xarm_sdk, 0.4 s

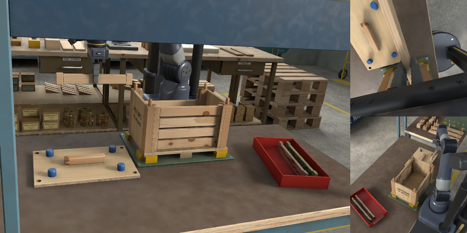R 287 -416 265, 0 0 -100, -100 -1 0, 11. Base. Camera 1649 -642 635, -87 36 -34, 35 93 10
arm.set_servo_cartesian([287.0, -416.0, 264.5, -180.0, 0.2, -89.5])
arm.set_gripper_position(87)
base.move(0.0, 0.0, 0.0)

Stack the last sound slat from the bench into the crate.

arm.set_servo_cartesian([277.4, -323.8, 291.8, -180.1, 1.7, -89.5])
arm.set_gripper_position(2)
